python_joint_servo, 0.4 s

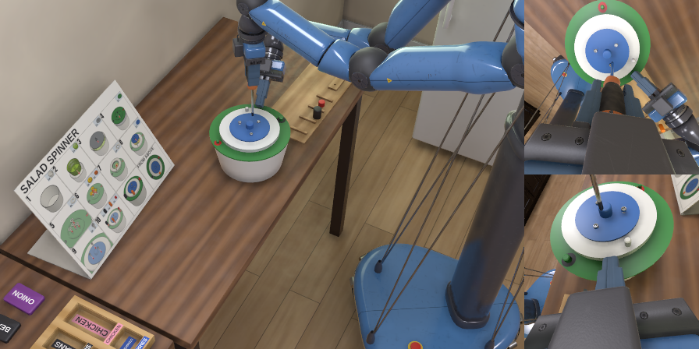R joints 27 20 68 55 -96 -97, 559 -257 132, 26 78 -57, 95 -32 1, 0. L joints -38 56 51 0 -106 45, 584 -174 297, 1 0 -100, 13 -99 0, 30. Torso joints 832. Base. Camera 651 1219 1458, -5 -67 -74, -100 6 0
right.servo_j([0.473, 0.342, 1.195, 0.958, -1.672, -1.689])
right.gripper.move(0.000)
left.servo_j([-0.660, 0.979, 0.881, -0.004, -1.850, 0.793])
left.gripper.move(0.030)
torso.move(0.832)
base.move(0.000, 0.000, 0.000)

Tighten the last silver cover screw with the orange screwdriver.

right.servo_j([0.470, 0.344, 1.181, 0.949, -1.663, -1.693])
left.servo_j([-0.642, 1.015, 0.813, 0.004, -1.814, 1.700])
left.gripper.move(0.000)
